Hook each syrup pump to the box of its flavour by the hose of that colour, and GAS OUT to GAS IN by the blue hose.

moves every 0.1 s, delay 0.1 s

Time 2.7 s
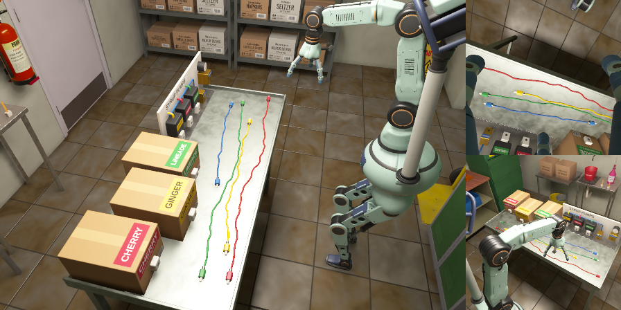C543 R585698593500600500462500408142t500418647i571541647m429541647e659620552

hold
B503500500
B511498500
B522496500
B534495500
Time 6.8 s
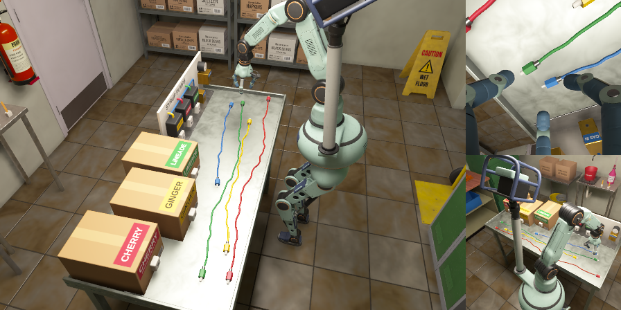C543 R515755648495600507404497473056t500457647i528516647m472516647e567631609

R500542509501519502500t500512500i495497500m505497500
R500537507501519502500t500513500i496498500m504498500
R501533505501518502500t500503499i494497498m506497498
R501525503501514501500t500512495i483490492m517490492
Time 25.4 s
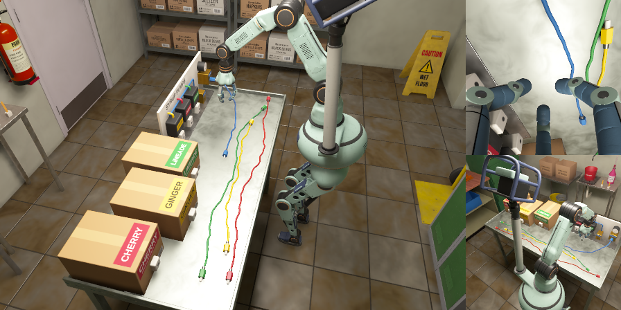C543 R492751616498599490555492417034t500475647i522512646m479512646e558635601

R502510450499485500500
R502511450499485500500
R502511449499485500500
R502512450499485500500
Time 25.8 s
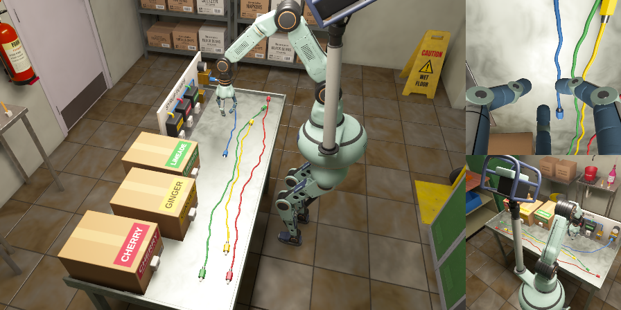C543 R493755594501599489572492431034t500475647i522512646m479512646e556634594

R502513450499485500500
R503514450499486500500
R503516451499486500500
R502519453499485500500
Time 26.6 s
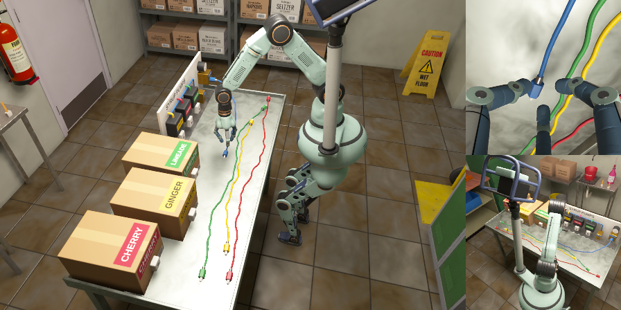C543 R494772561505599489594492468034t500475647i522512646m479512646e545643579

R500511500499496500500
hold
hold
hold
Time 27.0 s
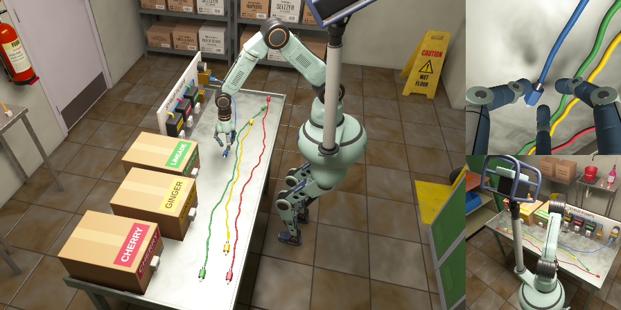C543 R494775560506599489596491472034t500475647i522512646m479512646e543645579

R502505500500495501500
R504512499500491501500
R503514499
R501513500500498500500
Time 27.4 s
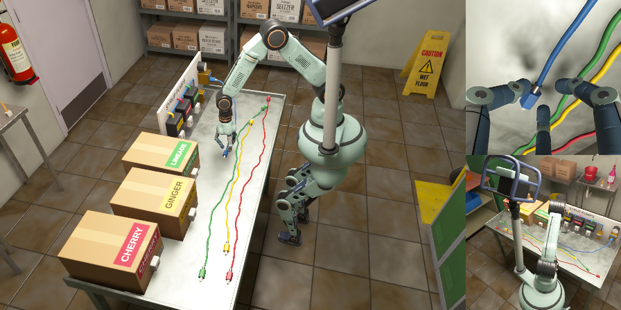C543 R495779560506599489598492480034t500475647i522512646m479512646e541646579

R501510500
R500506500
hold
R500501500
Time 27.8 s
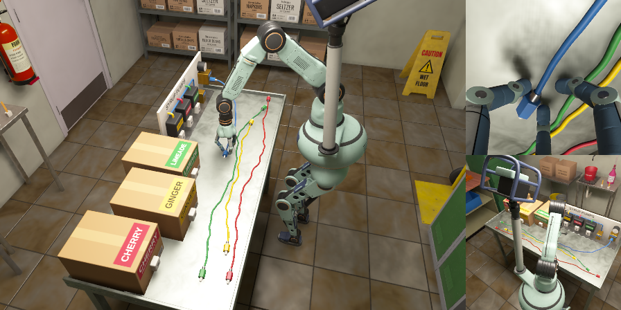C543 R496782560506599489598492480034t500475646i522512646m479512646e539648579

Rt500505500i496498500m504498500
hold
Rt500505500m504498500
Rt500505500i496498500m504498500
Rt500499500i496498500m504497500
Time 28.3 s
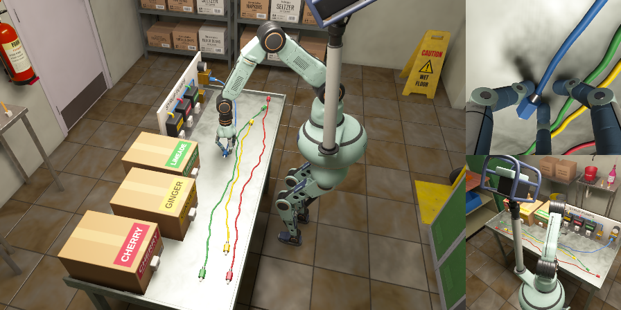C543 R496782560506599489598492480025t500480647i518510646m482511647e539648578

Rt500499500i496498500m500499500
Ri496498500
Ri496498500
Ri496498500
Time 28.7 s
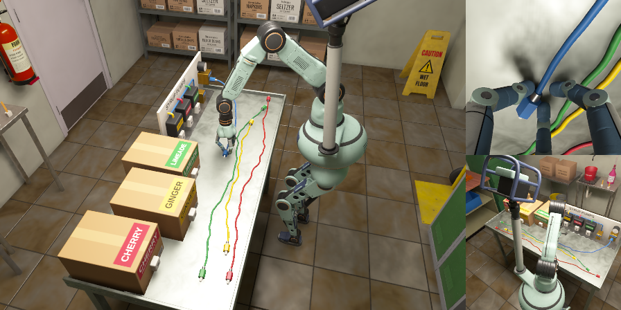C543 R496782560506599489598492480022t500479647i513508646m482511647e539648579

Ri496497500
Ri496497500
Ri496497500
Ri496497500
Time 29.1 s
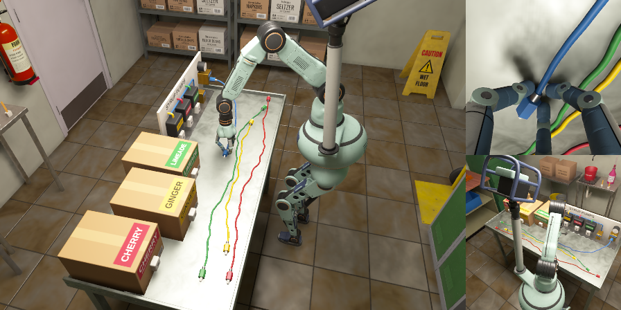C543 R496782560506599489598492480018t500479647i509505647m482511647e539648579

Ri495498500
Rt500507497i493496495m509494496
Rt500519491i480488484m523486486
Rt500528484i470483471m533480475
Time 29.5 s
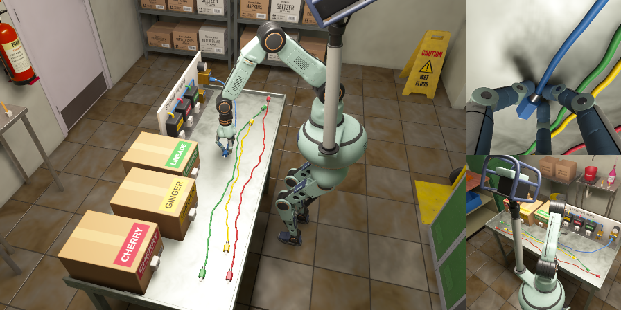C543 R496782560506599489598492480013t500481646i505503646m484510646e539648578

Rt500529482i469481468m534480472
Ri471481470m529481475
Rt500522487i476483477m520487484
Rt500519490i479485482m517489488
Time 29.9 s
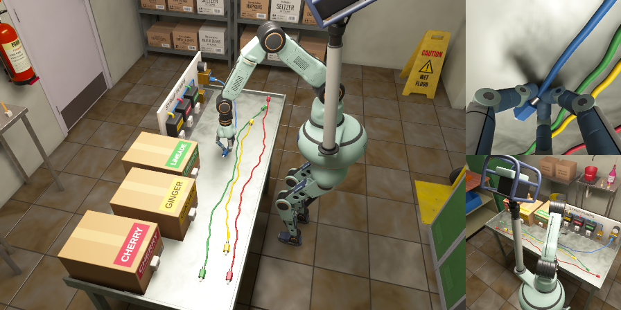C543 R496782560506599489598492480004t500484645i502504644m492505642e539648578

hold
hold
R500491500m518489487
R500481501500501500500
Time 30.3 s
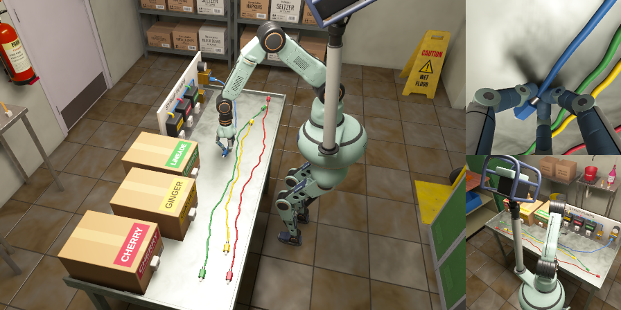C543 R496782560506599489598492480004t500484645i502504645m492505643e540647579

R500472505500505500500
R500467511500510500500
R499472524500514500500
R499481537500517500500
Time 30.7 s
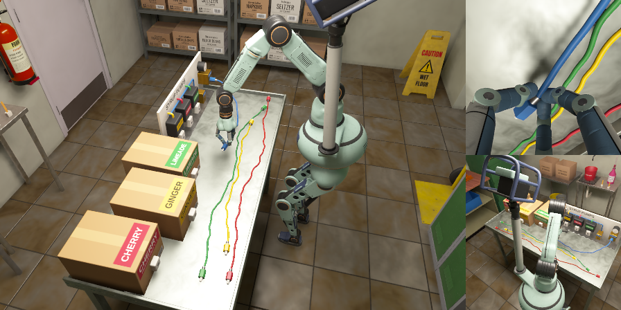C543 R496770564504599488595492470004t500484645i502504645m492506643e548640582

R499490545499519500500
R499495546500519500500
R498497546500519500500
R499499546500519500500t500521488i477484479m519488485
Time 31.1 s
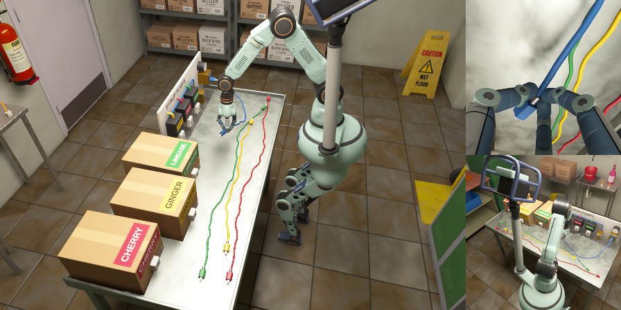C543 R495765583501599487583492445004t500484645i502504645m492506643e551637592

R499501546501519500500t500519490i479485481m518489487
R499501546501519500500
R499502547501519500500t500522488i476483478m521487484
R498503547501519500500t500519490i479485481m518489487
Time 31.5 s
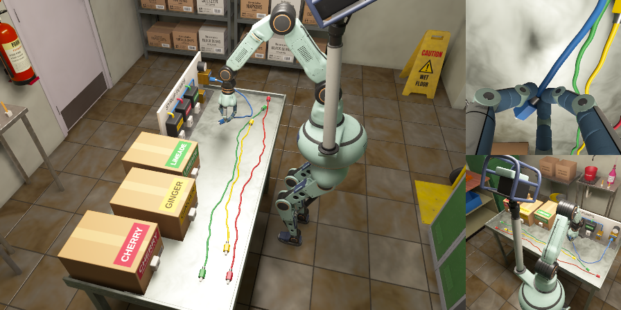C543 R495766603497599487564492423004t500484645i502504645m492506643e552638600

R498503546500519501500
R498503546500519501500t500521488i477484479m519488485
R497503546501519500500t500519490i478485481m518489487
R495503545501519500500
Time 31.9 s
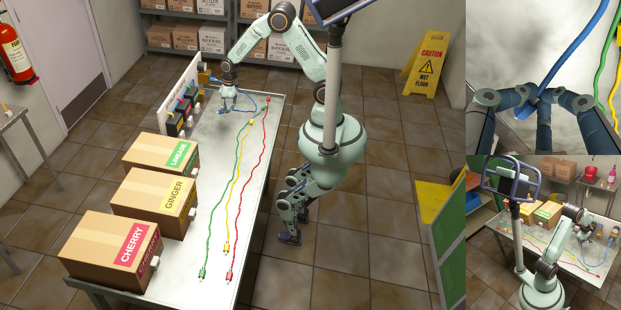C543 R494767623493599488539492408004t500484645i502504645m492506643e552641609

R493504545501519500500
R489506543500519500500
R483507534500519500500
R479508524501519500500
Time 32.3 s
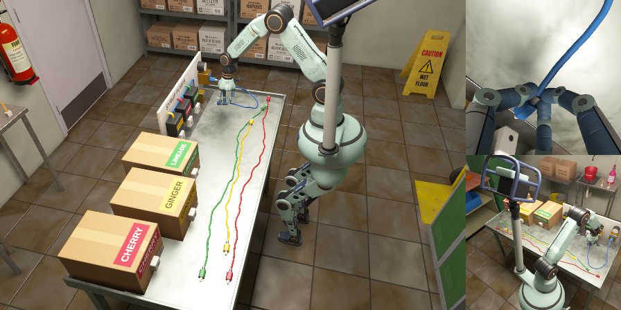C543 R489769642490599491511492401004t500484645i502504645m492506643e548647617

R480507513501515500500
R484505506501510501500
R491502502501505501500
hold
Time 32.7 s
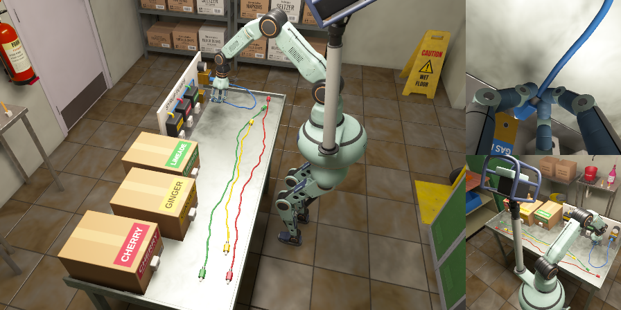C543 R482772648488599494491493401004t500484645i502504645m492506643e545652619

hold
hold
R495500501
R491499502500500499500
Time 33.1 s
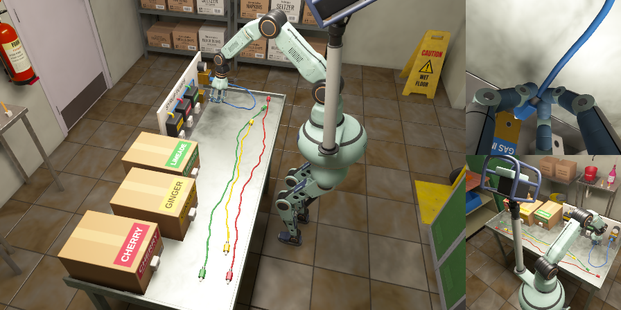C543 R481772648488599494491493401004t500484645i502504645m492506643e544652619

R490499502
R491499502499500499500
R492500502
R492501502
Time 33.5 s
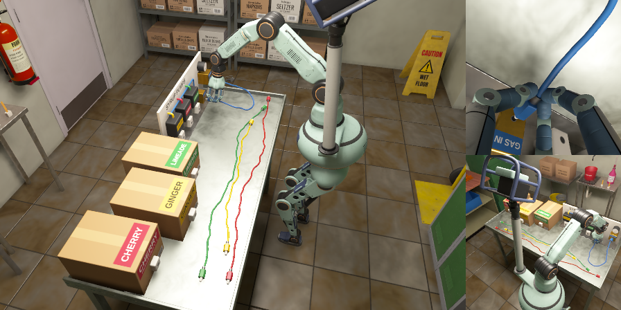C543 R477771649490599494491493401004t500484645i502504645m492506643e542655619

R491500502
R492500502
R491499502t500521488i477484479m519488485
R490500503t500523486i474482475m522486482
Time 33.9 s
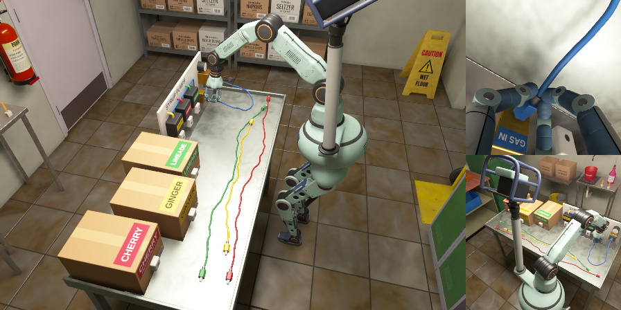C543 R474772649490599493490492401004t500484645i502504645m492506643e541658620

R490500503t500526484i471481471m525484478
R490499503t500527483i470480469m526484477
R489499503
R488499503
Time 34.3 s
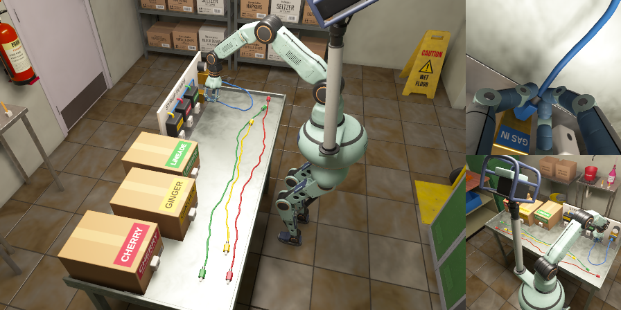C543 R473771650490599493490492401004t500484645i503504645m493506642e540659620

R491500502501500501500
R492499502
hold
hold
R496499501
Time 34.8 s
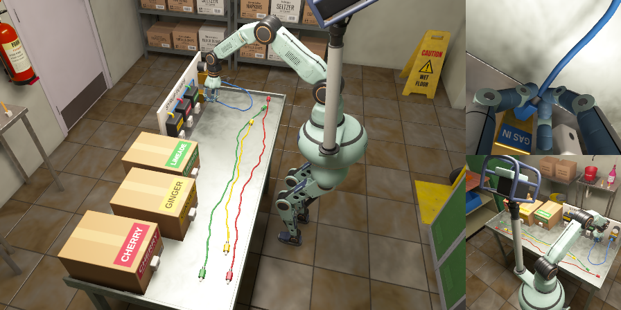C543 R472772650491599494490493401004t500485645i503504645m493506642e539659620

R500499500
R501499500
R502499500
hold
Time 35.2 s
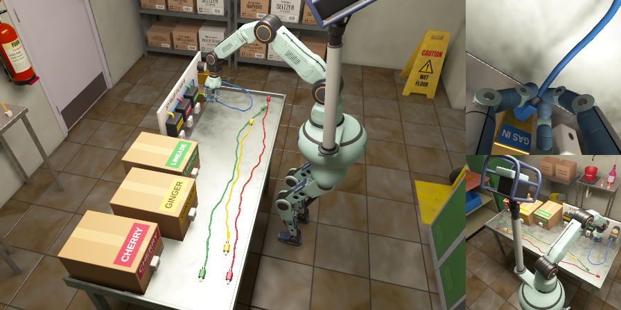C543 R473772650490599494490493401004t500484645i502504645m493506642e540658620

hold
R500499500i471481470m525484478
R499499500t500518489i480486481m517489486
R499499500t500502497i502499496m499499498
Rt500490501i519508501m485507503
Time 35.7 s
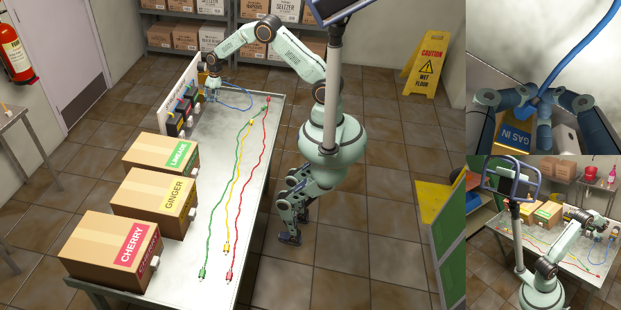C543 R473772650490599494490493401005t500484645i503505644m492506642e540658620

Rt500488502i523510502m485508504
Rt500488503i523510504m485507505
Rt500496501i510505502m488505504
Ri502501501m496501501
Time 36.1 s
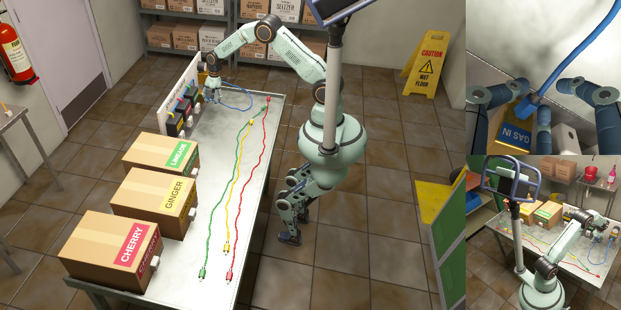C543 R473771650489599494490493401041t500471647i526515647m477514647e540658620

Ri498499500
Rt500501500m501499500
Rm501499500
R502497500t500505499i494497498m507496498
R504492499500501500500t500501500i499499500m502499500
R507486498500505500500t500506498i493496498m507496497
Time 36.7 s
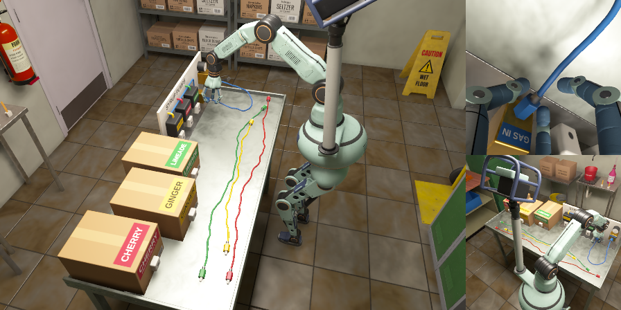C543 R473771650489599494490493401034t500475646i522513646m479512646e541656619

R511482497500509500500t500500501i501500501m499501501
R515478495500513500500t500499501
R518477492500517500500m497502501
R521481488500518499500t500499500
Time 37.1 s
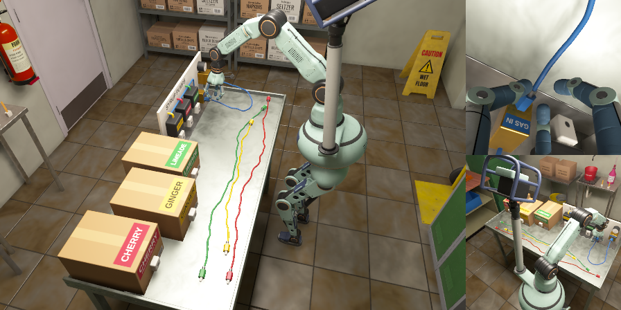C543 R478762648488599496475493403033t500475647i521512646m479512647e548647616

R523486484500518499500
R524491481500518500500
R524495480499517500500
R524498479499517499500
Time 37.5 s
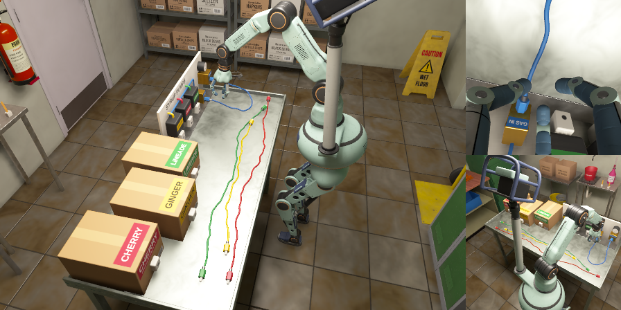C543 R488757641487599500449493414034t500475647i522512647m478512646e556638610

R524500479500518499500
R524501478500518499500
R524502478500518499500
R524503478500518500500
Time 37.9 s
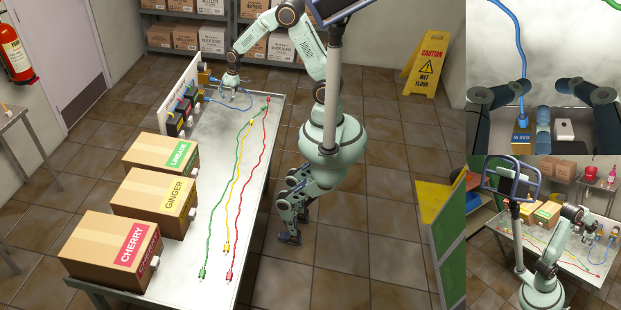C543 R499757632488599503428494431034t500475647i522512647m478512646e562632604

R523504479500518500500
R523504478500518499500
R523505478500518499500
R522506479500518500500
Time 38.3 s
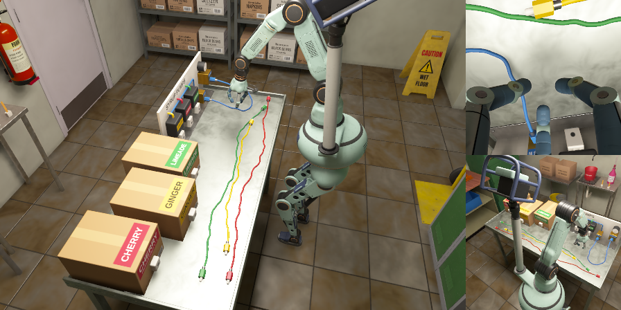C543 R509759622490599507412494453034t500475647i522512647m478512646e567628599

R522507479500518500500
R522508479499518500500
R522510479499518500500
R521514481500519500500
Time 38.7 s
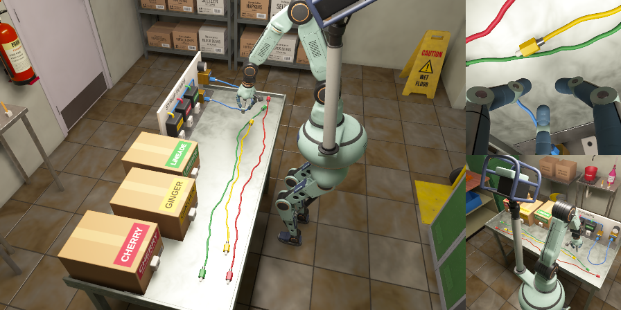C543 R519762613491599509403494478034t500475647i522512647m478512646e570627596

R517519484500519499500
R510523489500518499500
R504523495500517500500
R501518499500515500500
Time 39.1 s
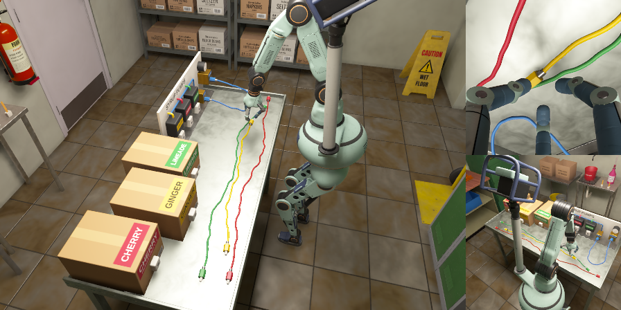C543 R525770607495599511400494505034t500475647i522512647m478512646e563630595

R501512500500511500500
R500507500
hold
R500500500500501500500
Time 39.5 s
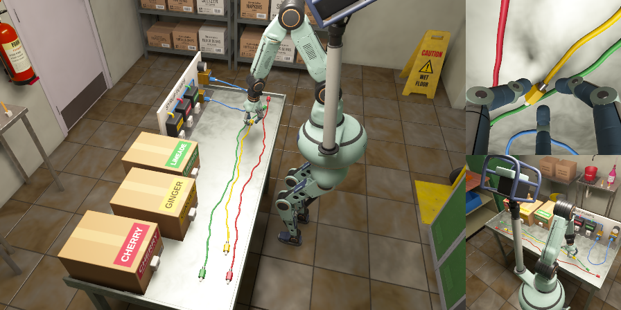C543 R525775607496599512402494517034t500475647i522512647m478512646e560632595

hold
hold
R498503500500505501500
R496506501500511501500
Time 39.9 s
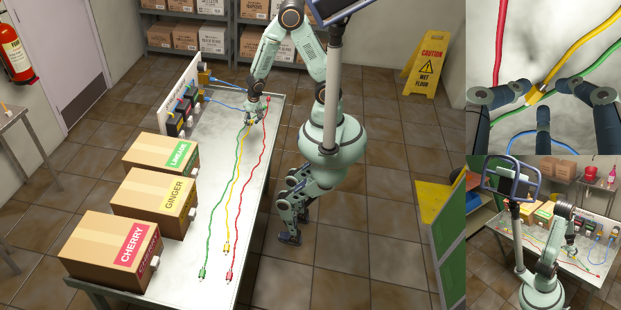C543 R525775607496599512402494519034t500475647i522512647m478512646e559632595

R495507501499514500500
R495507500499513501500
R497510500500508501500
R499512500
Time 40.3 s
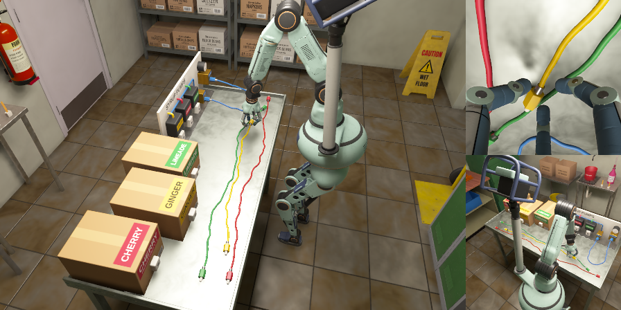C543 R523778607497599512408493537034t500475647i522512647m478512646e555635596

R500510500
R500506500
hold
hold
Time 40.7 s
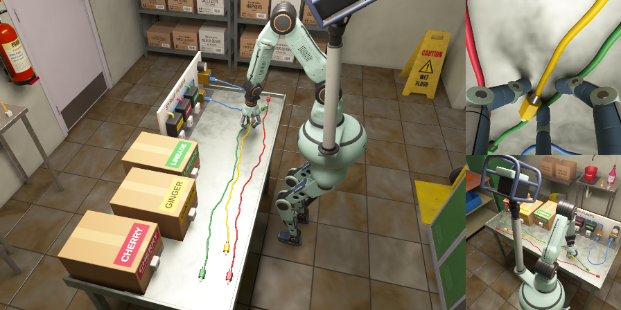C543 R523782607497599512408493538034t500475647i522512646m478513646e552637596

hold
Rt500506500i496498500m504498500
hold
Rt500506500i496498500m504498500
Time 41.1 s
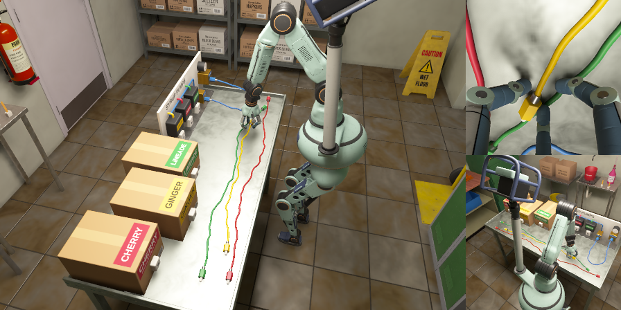C543 R523782607497599512408493538031t500478647i521512647m479512646e552637596

Rt500506500i496498500m504497500
Rt500501500i496498500m504497500
Ri496497500m505496500
Ri496497500
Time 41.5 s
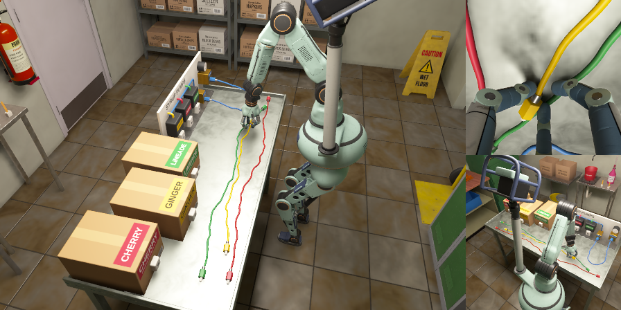C543 R523782607497599512408493538023t500481647i516509647m481512647e552637596

Ri496497500m506495499
Ri495498500m507495499
Ri495498500
Ri495497500m508495498
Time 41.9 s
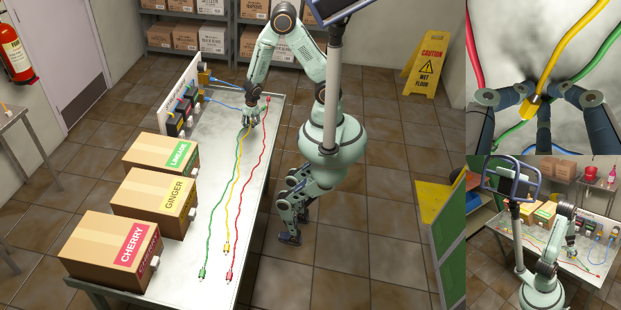C543 R523782607497599513408493538019t500480647i511506647m483511649e553637596

Ri495497500m509494498
Ri495497499
Ri495497499m505496497
Ri495497500
